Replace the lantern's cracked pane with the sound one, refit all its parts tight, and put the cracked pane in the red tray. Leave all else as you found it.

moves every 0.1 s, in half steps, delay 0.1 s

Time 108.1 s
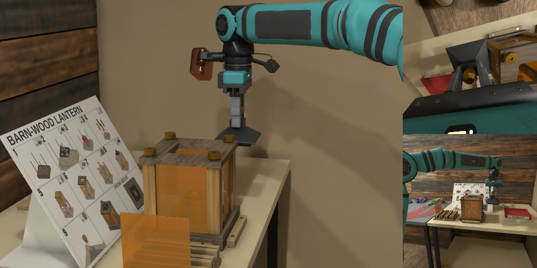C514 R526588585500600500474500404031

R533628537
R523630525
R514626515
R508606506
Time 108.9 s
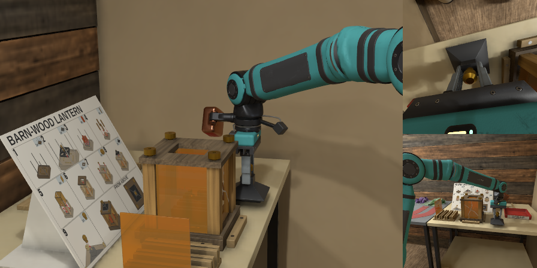C514 R531623591500600500474500404031

R501510498
hold
hold
R499498498501500502529
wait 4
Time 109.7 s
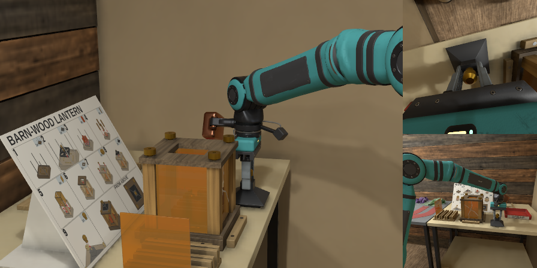C514 R531625591500600500474500404031

hold
hold
hold
R501484498
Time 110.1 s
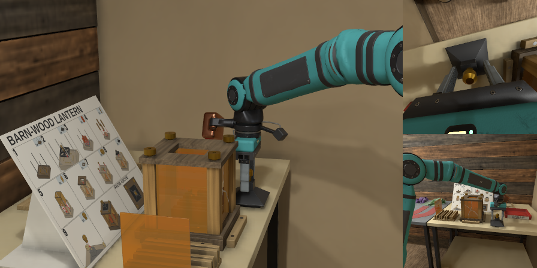C514 R531625591500600500474500404060

R501462498
R501438498
R501422498502504499500
R494416495500524500478
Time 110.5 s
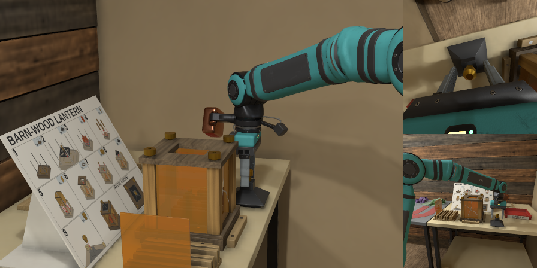C514 R531619591499600500474500404060

R482414489500556500500
R467414481500588500500
R452416474500606500500
R445418470500614500500
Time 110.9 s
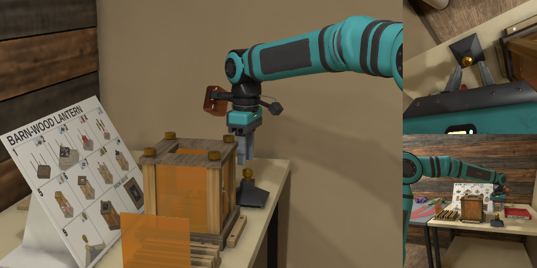C514 R528605589500600500444500417038

R438422466500616500500
R435426465500616500500
R431428463500616500500
R430430464499616502500
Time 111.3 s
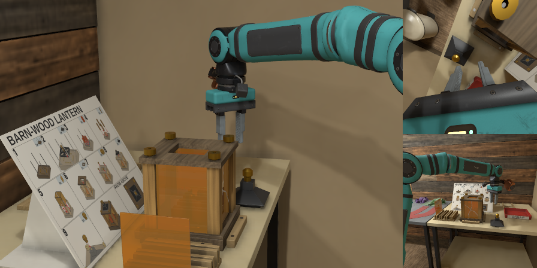C514 R519594585500600501408500462038

R428434462500616502500
R427438463498616500500
R425440461498616500500
R421446461498618501500
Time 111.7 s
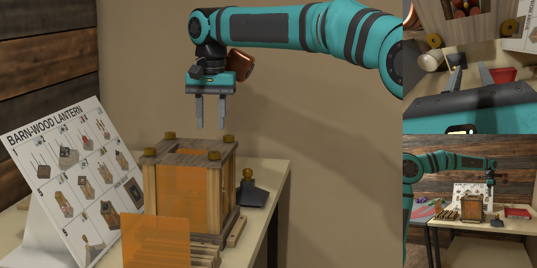C514 R506582578500600501406500535038

R417450458500618500500
R420464457498612501500
R425484460499604501500
R441506469499588502500
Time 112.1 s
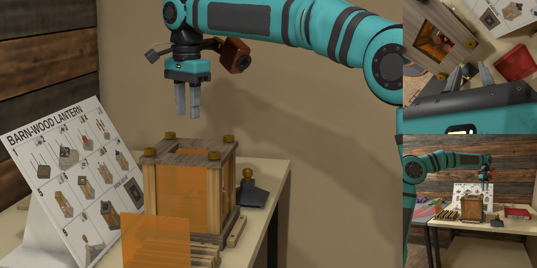C514 R492575572500600501448499586038

R461520480499570502500
R481522489500548500500
R495516495500526500500
hold
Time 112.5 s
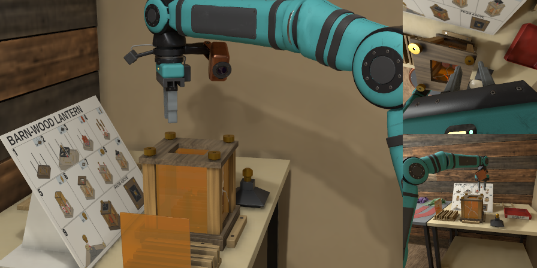C514 R485578569500600501483499599038

R501500496
hold
hold
hold
hold
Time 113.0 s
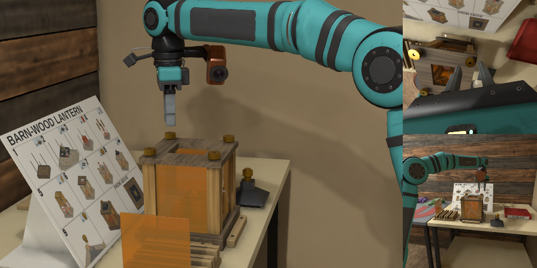C514 R485579569500600501487499599038

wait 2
R502518498
R502536498
R502548498
R502540498500502502500
R502526498
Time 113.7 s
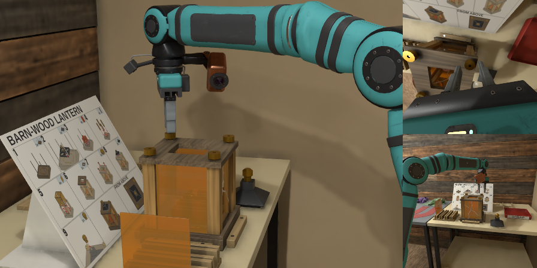C514 R485584569500600501487500599038

hold
R500502498500500500500
R500498498500500500475
hold
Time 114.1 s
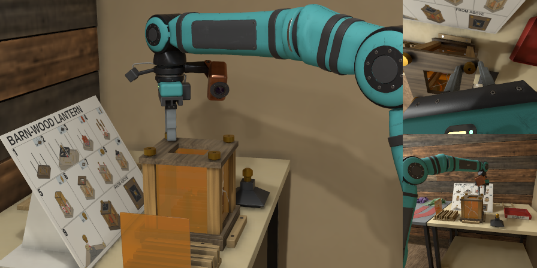C514 R485587569499600500488500599037

hold
hold
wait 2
R501496496500452498500
R501496496500406498500
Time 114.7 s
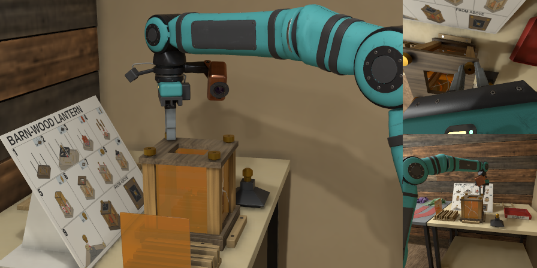C514 R485587569499600500488500599023

R501496496500368498500
R501496496501358498500
R502496497501356498500
R501496496500356500500
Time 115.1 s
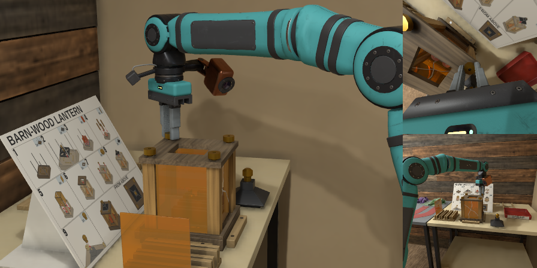C514 R485587569500600500426500567023

R502496496500356500500
R502496495500356500500
R501496496500356500500
R502496496500356500500
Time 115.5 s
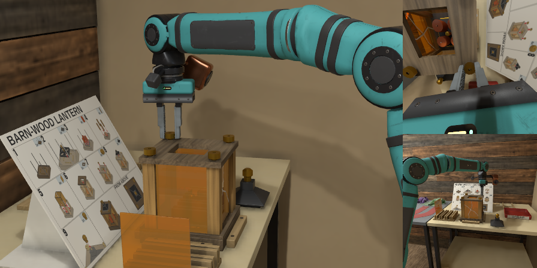C514 R485587569500600500400500501023

R503496496500356500500
R502496495500356500500
R503496495500354500500
R503496494500354500500
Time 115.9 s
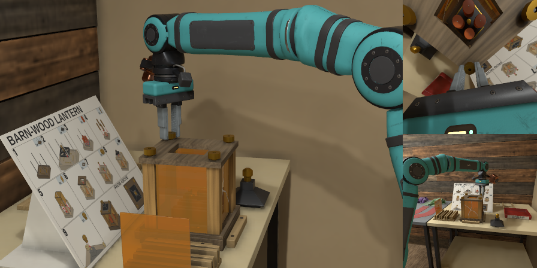C514 R485587569500600500440500420023

R502496496500356500500
R503496497500356500500
R504496498500356500500
R504496496500356500500
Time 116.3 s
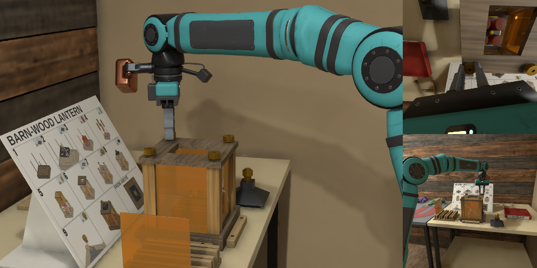C514 R485587569500600500509500400023

R503496497500356500500
R504496497500356500500
R503496497500356500500
R503496498500356500500
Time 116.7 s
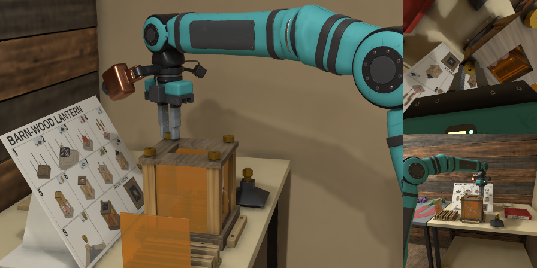C514 R485587569500600500585500448023

R504496498500356500500
R502496500500362500500
R502496498500402500500
R502496498500446500500
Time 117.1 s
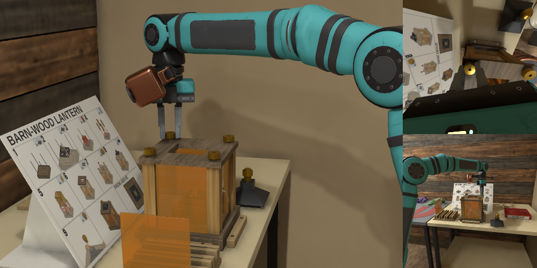C514 R485587569500600500597500526023

hold
hold
hold
hold
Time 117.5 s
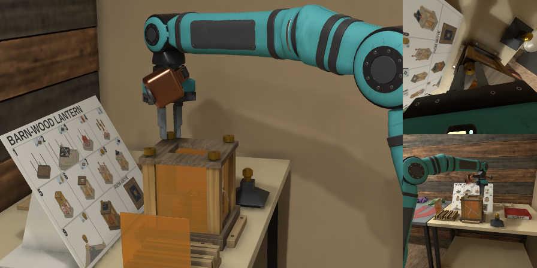C514 R485587569500600500592500540023

R501496498500508500510
R501496498500520500500
R501496498500558500500
R501496498500598500500
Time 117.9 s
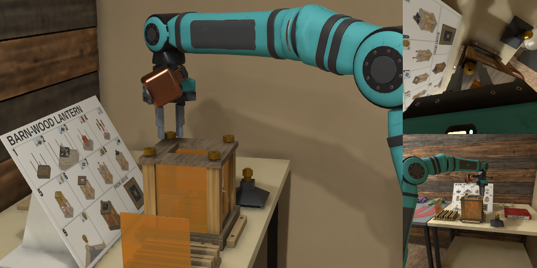C514 R485587569500600500595500530033

R501496496500628500500
R503496496500640500500
R502496498500642500500
R501498498500644500500
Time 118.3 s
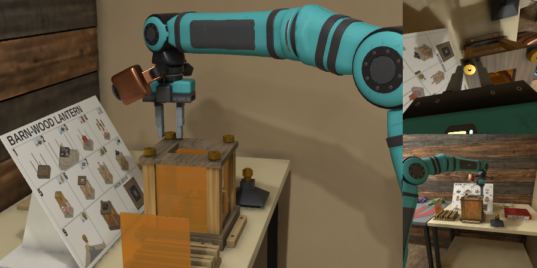C514 R485587569501600500594499466033

R501498497501644502500
R500498497501644502500
R500496497502642501500
R501496498500642500500
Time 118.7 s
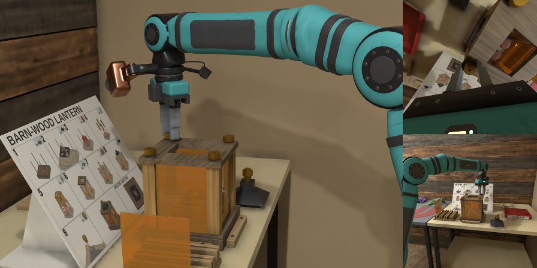C514 R485587569500600499529499404033

R501496498501642498500
R502496496502644498500
R502496496502644500500
R501498496502642499500
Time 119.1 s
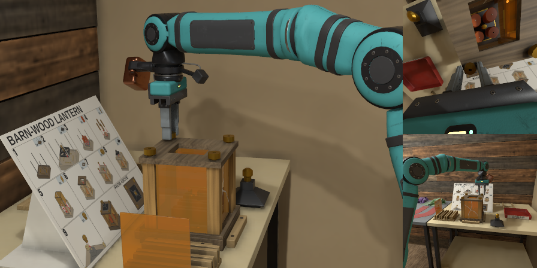C514 R485587569500600500449500414033

R501498497500642500500
R501498499500642500500
R501496498501644498500
R502496496501644498500
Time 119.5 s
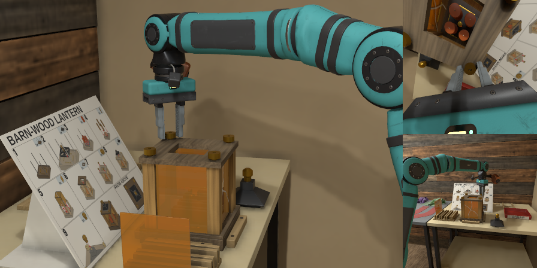C514 R485587569500600499405500469033

R501496496500642498500
R500498498500642500500
R500498498500642500500
R501498497500644500500
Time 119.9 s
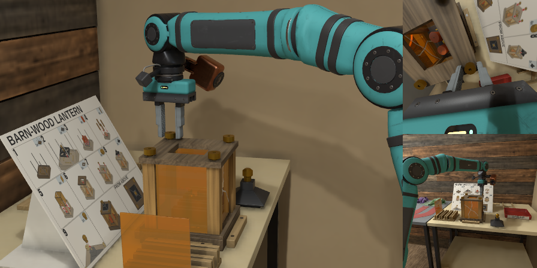C514 R485587569500600500418500557033

R501498497500642500500
R503496497500642500500
R501496498500642500500
R501496498498638499500
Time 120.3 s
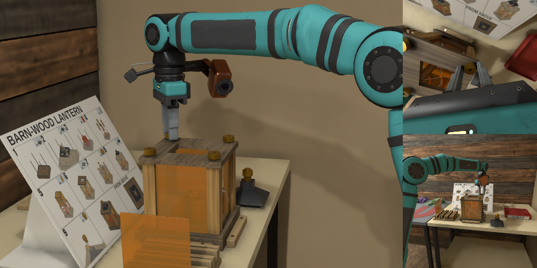C514 R485587569500600500486500599033

R500498498498606500500
R500498498498568500480
R501496498500522500500
R501496497500484500500
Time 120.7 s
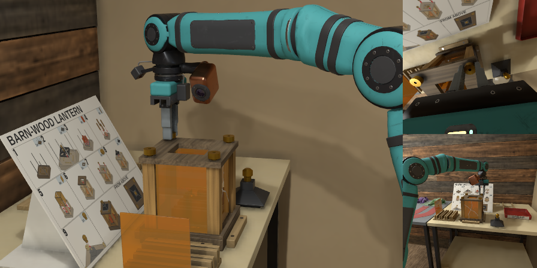C514 R485587569500600500534500594023

R501496497500436500500
R501496497500396500500
R501496498500370500500
R502496496500360500500
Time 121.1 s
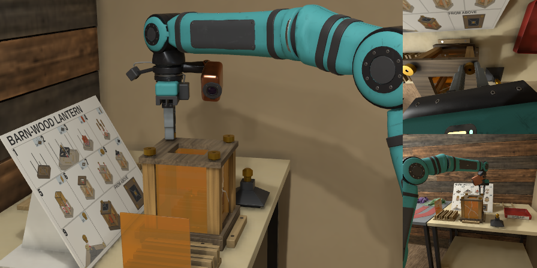C514 R485587569500600500487500599023

R503496496500358500500
R501496496500356500500
R502496497500356500500
R501496496500356500500
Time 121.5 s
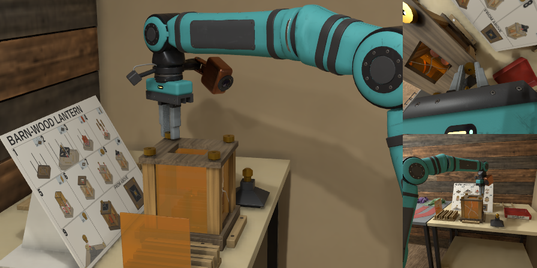C514 R485587569500600500425500566023

R502496496500356500500
R503496497500356500500
R501496496500356500500
R502496496500356500500
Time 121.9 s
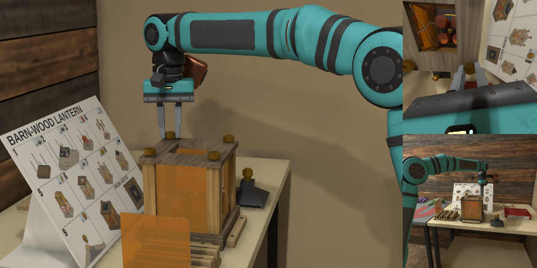C514 R485587569500600500401500489023

R503496497500356500500
R502496496500356500500
R502496497500356500500
R502496496500356500500
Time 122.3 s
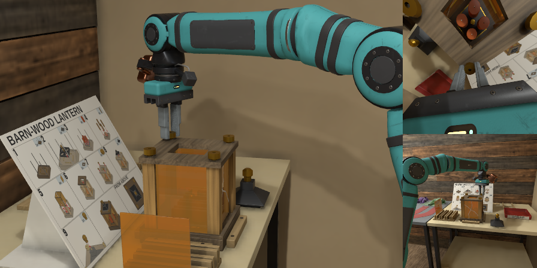C514 R485587569500600500441500419023

R502496496500356500500
R503496497500356500500
R502496496500356500500
R502496496500356500500
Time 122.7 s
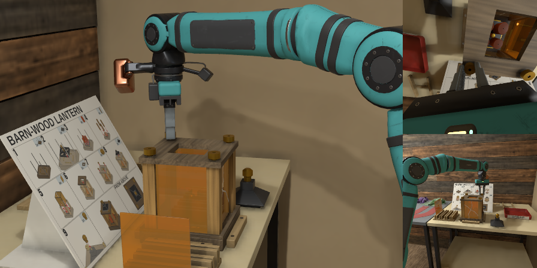C514 R485587569500600500520500402023

R501496496500356500500
R502496497500356500500
R503496497500358500500
R502496496500358500500
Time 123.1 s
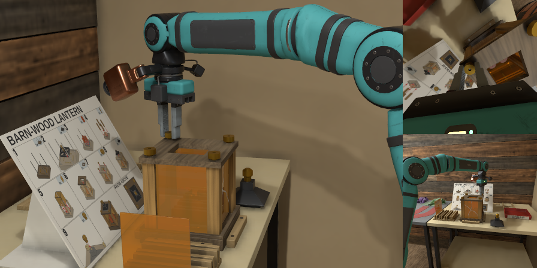C514 R485587569500600500591500458023

R503496496500356500500
R501496498500364500500
R502496496500402500500
R503496496500446500500
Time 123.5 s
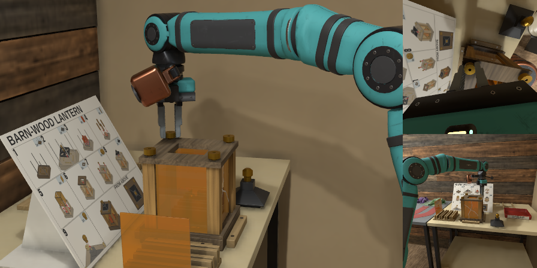C514 R485587569500600500597500526023

hold
hold
hold
hold
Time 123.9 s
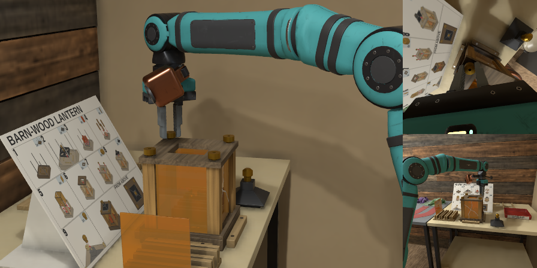C514 R485587569500600500591500541023

R501496498500500500500
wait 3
R502496496500508500510
R502496496500522500500
R502496496500560500500
R501496496500598500500
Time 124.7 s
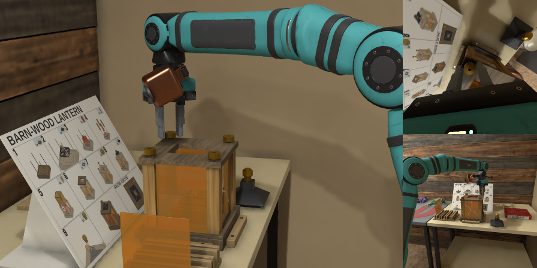C514 R485587569500600500594500534033

R501496498500628500500
R500496498500640500500
R500498498500642500500
R501498498500642500500
